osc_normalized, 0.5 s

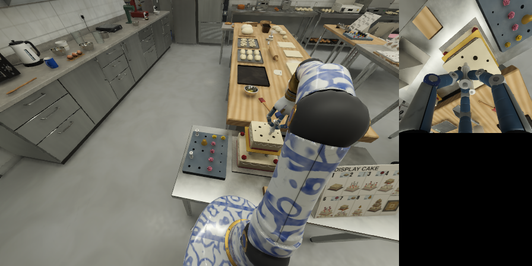R 516 -102 342, -1 1 -100, 91 42 0, 11, tips 0 -14 145, 11 7 145, -12 6 145. Base. Camera 17 165 801, 64 12 -76, 18 -98 0

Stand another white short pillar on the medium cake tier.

[0.062, -0.154, -0.068, -0.001, -0.007, -0.015, 1.00, 0.000, 0.000, 0.000, 0.000, 0.000, 0.000, 0.000, 0.000, 0.000, 0.000, 0.000, 0.000]
